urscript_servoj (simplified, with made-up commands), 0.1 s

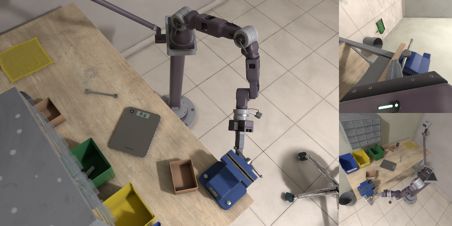R joints -44 66 -14 83 65 -35 43, 698 207 29, 88 -11 -45, 46 34 82, 0. Camera 1073 -124 1092, -48 4 -87, 5 100 2
servoj([-0.7717, 1.1571, -0.2473, 1.4559, 1.1414, -0.6047, 0.7449])
rq_move(255)

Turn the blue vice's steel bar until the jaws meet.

servoj([-0.7768, 1.0425, -0.2774, 1.4519, 1.2976, -0.5447, 0.5481])
